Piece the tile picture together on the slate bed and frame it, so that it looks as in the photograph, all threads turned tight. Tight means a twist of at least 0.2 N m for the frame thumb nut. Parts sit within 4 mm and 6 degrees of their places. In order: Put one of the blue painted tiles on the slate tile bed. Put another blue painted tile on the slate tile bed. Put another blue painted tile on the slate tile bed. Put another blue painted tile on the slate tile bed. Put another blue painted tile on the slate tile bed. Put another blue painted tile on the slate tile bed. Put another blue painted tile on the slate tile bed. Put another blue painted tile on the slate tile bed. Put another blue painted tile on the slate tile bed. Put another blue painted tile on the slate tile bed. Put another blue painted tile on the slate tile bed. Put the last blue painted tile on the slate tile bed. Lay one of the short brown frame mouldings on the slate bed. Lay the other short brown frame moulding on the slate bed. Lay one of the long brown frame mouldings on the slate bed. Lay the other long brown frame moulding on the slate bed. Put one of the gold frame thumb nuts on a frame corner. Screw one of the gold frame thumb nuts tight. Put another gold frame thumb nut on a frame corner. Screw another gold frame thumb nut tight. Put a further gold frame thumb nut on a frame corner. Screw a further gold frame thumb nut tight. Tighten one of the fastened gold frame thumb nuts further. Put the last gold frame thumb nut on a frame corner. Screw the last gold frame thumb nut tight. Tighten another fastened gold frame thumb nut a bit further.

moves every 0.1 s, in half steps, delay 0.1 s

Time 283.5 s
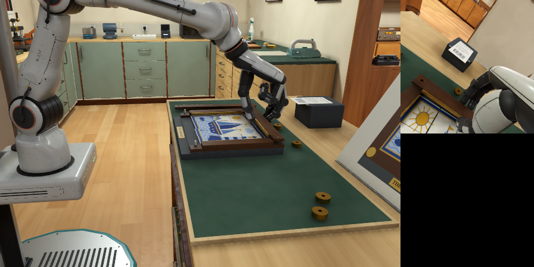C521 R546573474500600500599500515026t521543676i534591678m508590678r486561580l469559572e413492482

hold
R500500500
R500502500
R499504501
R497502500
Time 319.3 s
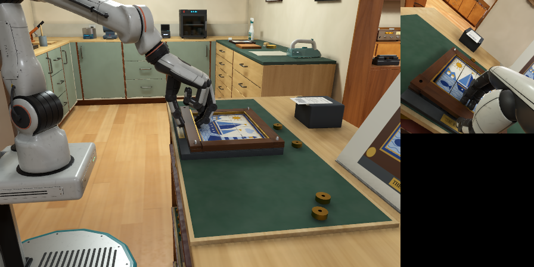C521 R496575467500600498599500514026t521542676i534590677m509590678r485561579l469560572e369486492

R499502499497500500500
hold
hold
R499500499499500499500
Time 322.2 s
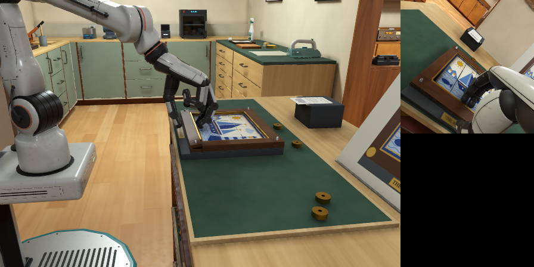C521 R495575467501600492599500515040t521537676i534599678m509598678r486558587l469556581e367486492

R500496500i500504501r500500503l501500502
R500496500r500500503l501500502
Ri500497500r500500503
Ri500494500r500500503
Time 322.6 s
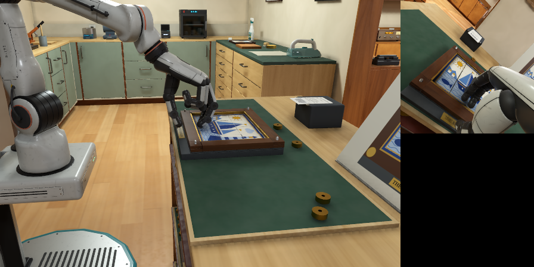C521 R495575467501600492599500515041t521537676i534602678m509597678r486557591l470556584e367486492

R500498500r500500503
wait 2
R500500500
R501500501
hold
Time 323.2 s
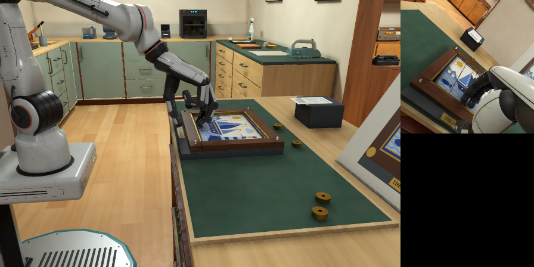C521 R496574467501600492599500515039t521537676i534597678m509597678r486557594l470556584e367486492

hold
hold
R499492499
R499482499
R500468500
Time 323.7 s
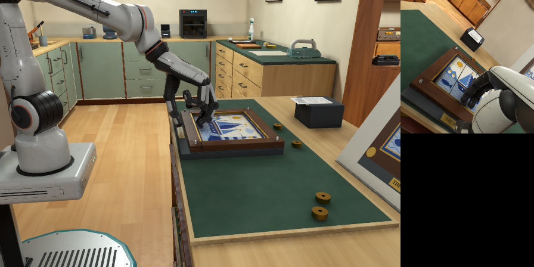C521 R496573467501600492599500515039t521537676i534597678m509597678r486557594l470556584e367486492

R500458500
R500452500
R499450499
R497468500
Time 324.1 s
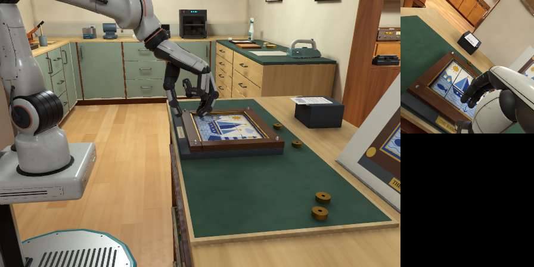C521 R496566467501600492599500515039t521537676i534597678m509597678r486557594l470556584e365486492

hold
hold
hold
hold
Rt500494502i500507502m500495497
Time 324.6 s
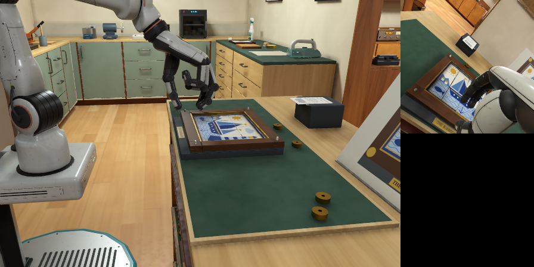C521 R496562467501600492599500515039t521537676i534597678m509597678r486557594l470556584e365487492

Rt499479503i496524503m499476480
Rt500464502i495539501m499467455
Rt501461498i493540496m500475441
Rt501471496i492526494m501491454
